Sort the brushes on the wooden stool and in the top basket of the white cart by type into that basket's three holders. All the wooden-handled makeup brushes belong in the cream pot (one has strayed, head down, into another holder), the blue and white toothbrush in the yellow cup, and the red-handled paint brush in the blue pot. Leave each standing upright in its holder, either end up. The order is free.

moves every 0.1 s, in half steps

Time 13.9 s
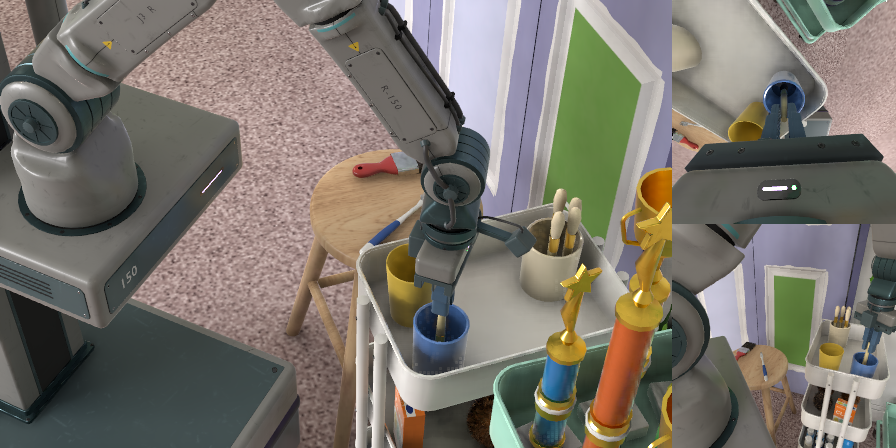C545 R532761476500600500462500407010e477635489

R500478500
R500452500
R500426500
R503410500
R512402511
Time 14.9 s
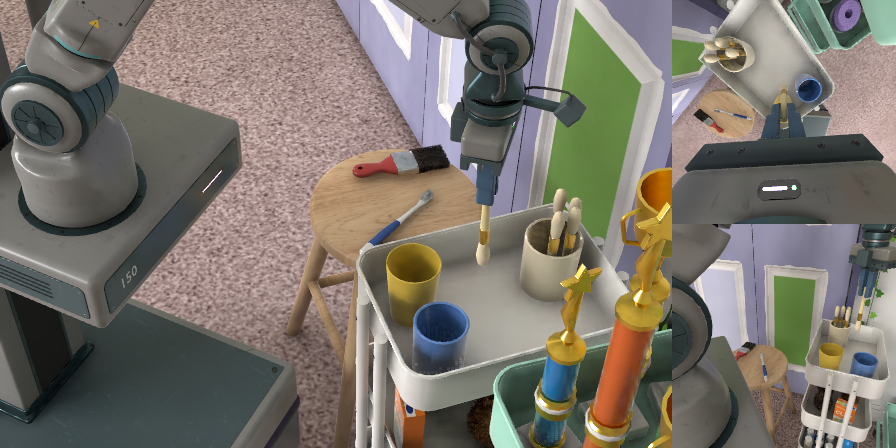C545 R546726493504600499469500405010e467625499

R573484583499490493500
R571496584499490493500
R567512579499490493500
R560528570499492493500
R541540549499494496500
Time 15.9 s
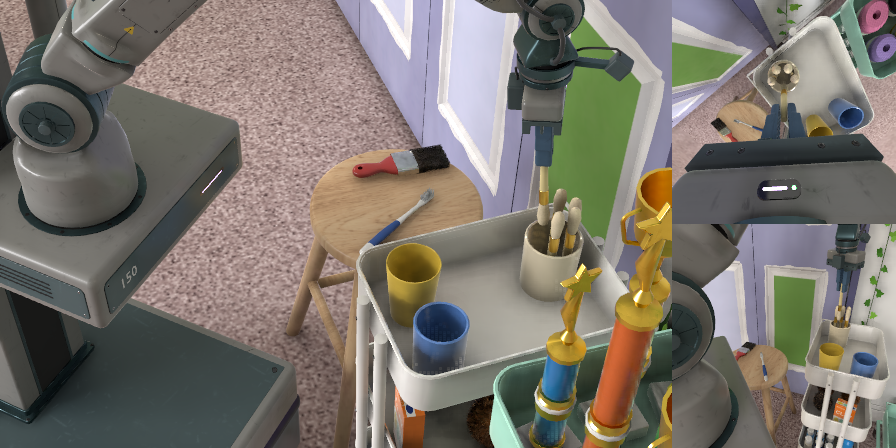C545 R565734515511599498479500402010e482636509

R500522500
R500548500
R500570500
R499578498
R499578498
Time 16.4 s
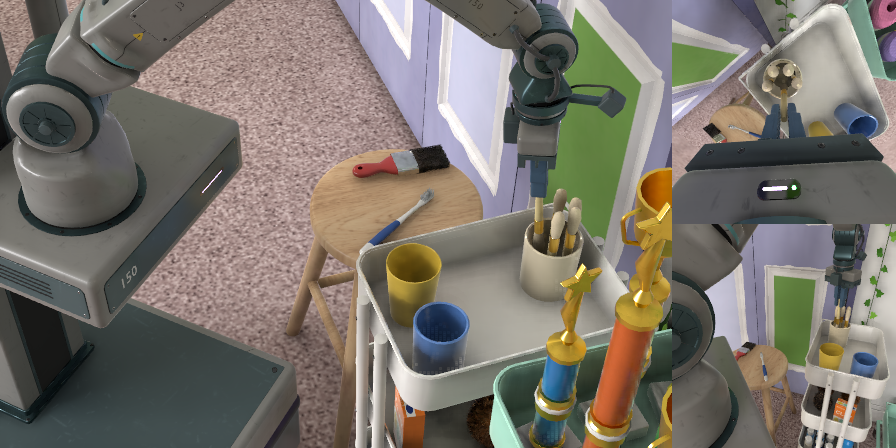C545 R566750515510599498479500402010e487641509

R500570500
R498552501
R498534501
R500518500
R500508500500500500513
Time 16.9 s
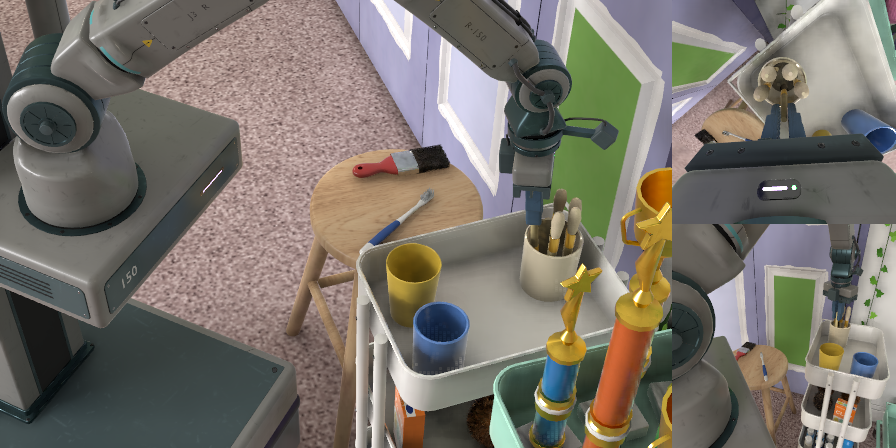C545 R566760515511599498479500402010e492647509

hold
hold
hold
hold
hold
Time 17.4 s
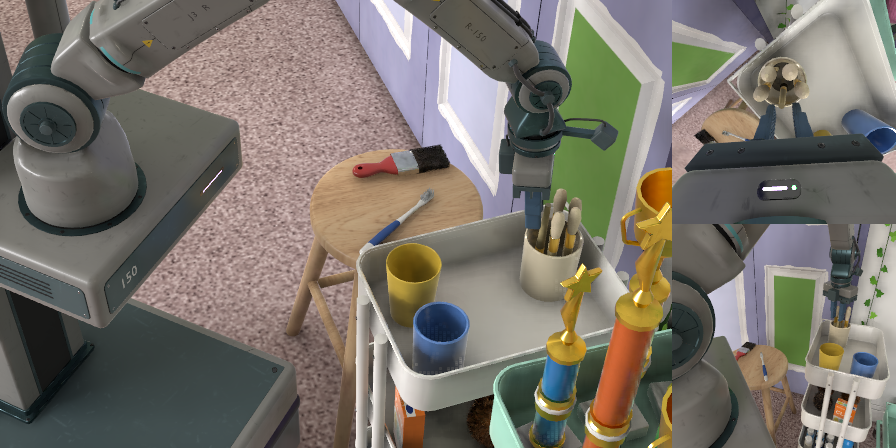C545 R566761515511599498479500402023e492647509

hold
hold
hold
hold
hold
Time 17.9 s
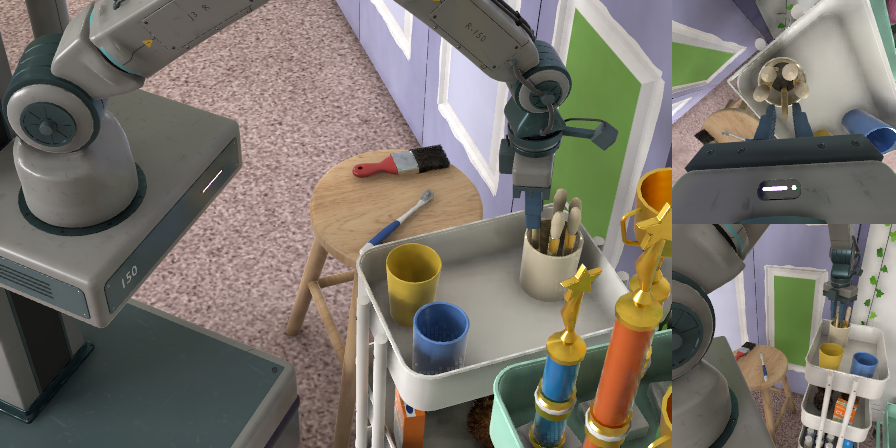C545 R566760515511599498479500402023e492647509

R497478500
R493454504500498500500
R477442519500490497500
R459454538503482495505
R443488554504472492500
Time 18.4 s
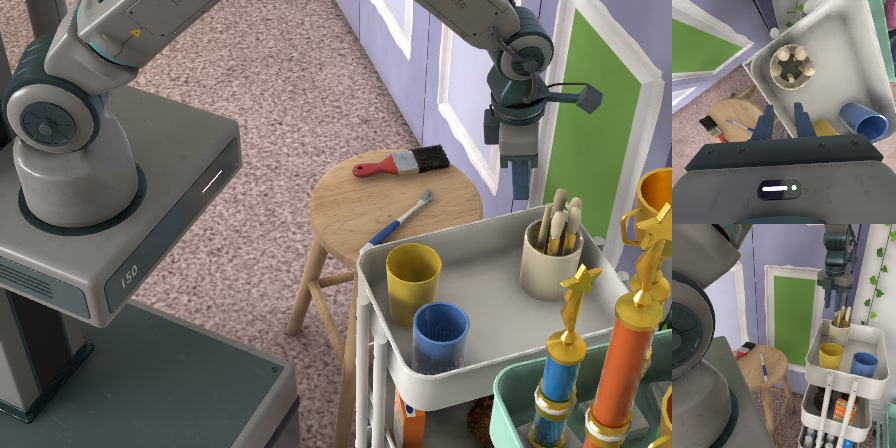C545 R559750521514599500488502401028e485639510

R437526564502466490506
R435552569502464490500
R436560567505464490504
R439564565505464490500
R442568562504464489500
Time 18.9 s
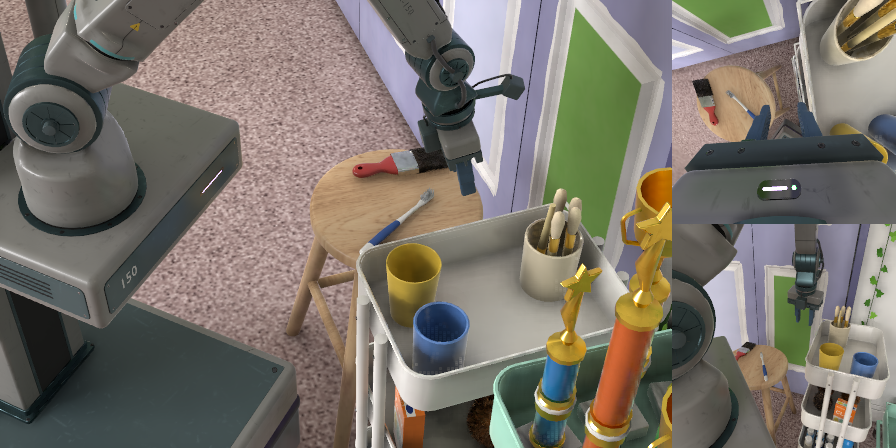C545 R542765539522597509522504403038e483636514

R442570562504462489500
R444572558505464490500
R446576557505464490500
R447578555504464489500
R449580554504464489500
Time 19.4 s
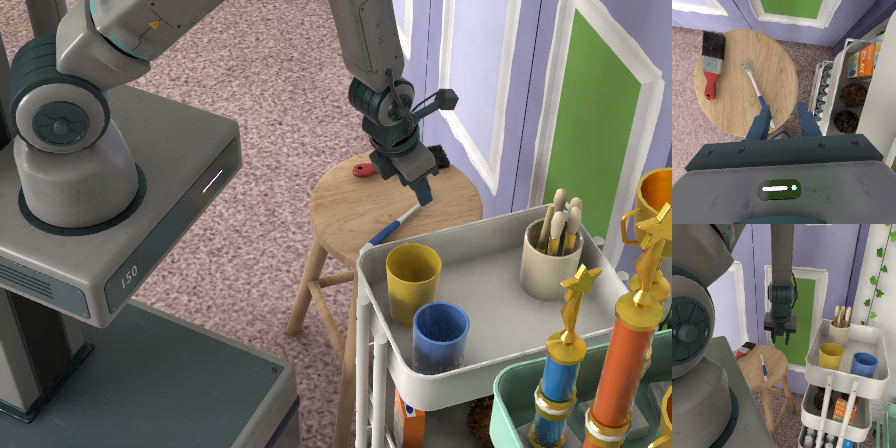C545 R528786555526594521555503416038e489646528

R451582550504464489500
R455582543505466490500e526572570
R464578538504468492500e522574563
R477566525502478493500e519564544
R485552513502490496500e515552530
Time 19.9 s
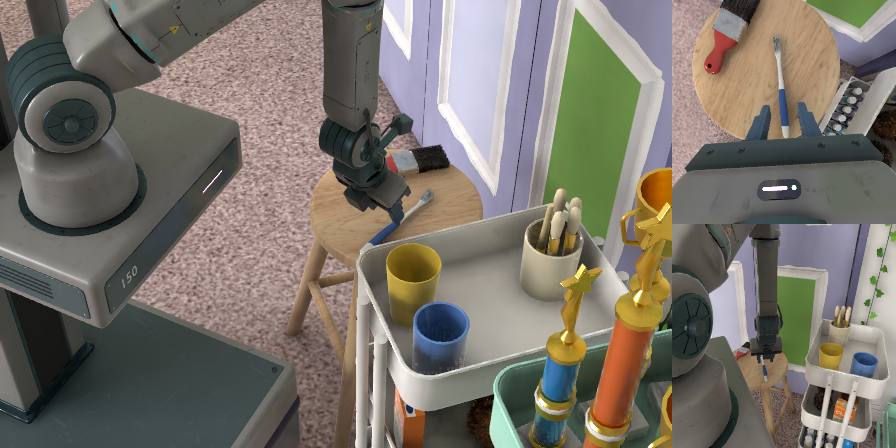C545 R519806565526592530575500434038e496664545

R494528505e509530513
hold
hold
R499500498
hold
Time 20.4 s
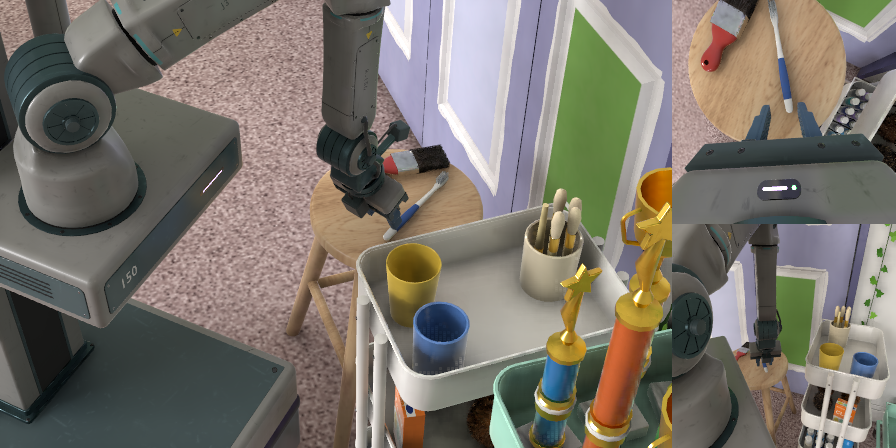C545 R519809565527591531575500434038e497668546

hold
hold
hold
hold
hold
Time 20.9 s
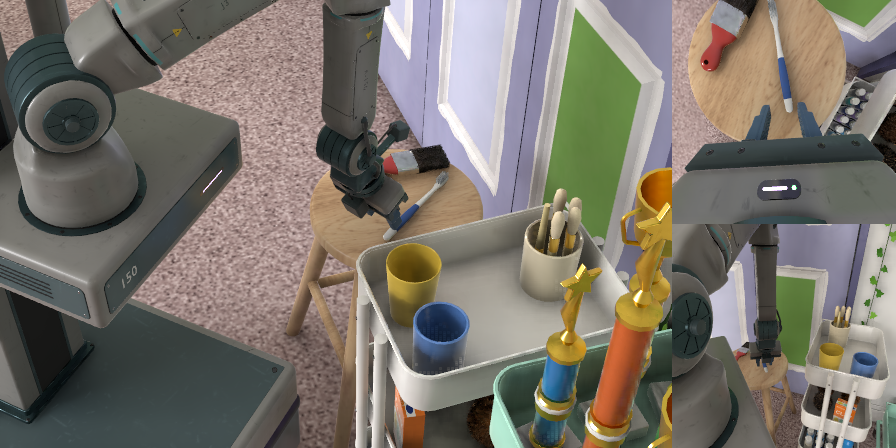C545 R519809565527591531575500434038e497668546

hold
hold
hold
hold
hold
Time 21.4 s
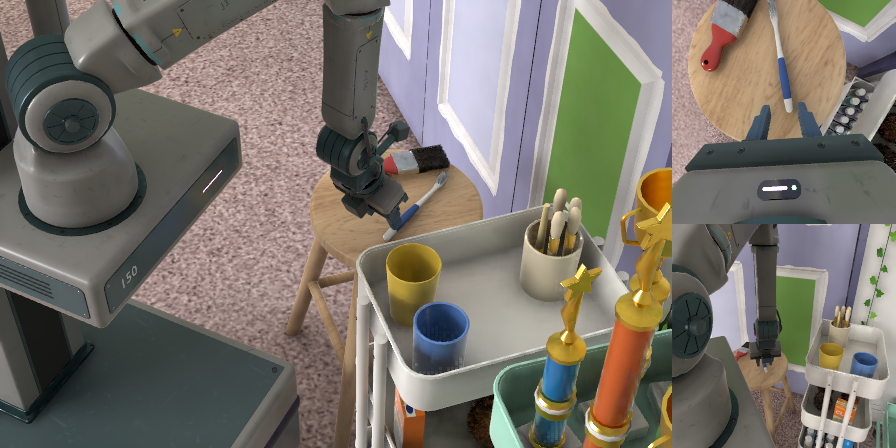C545 R519809565527591531575500434038e497668546

R513500512500496500500
R526500528500492500500
R538504539500490500500
R541512542500488500500
R532528531
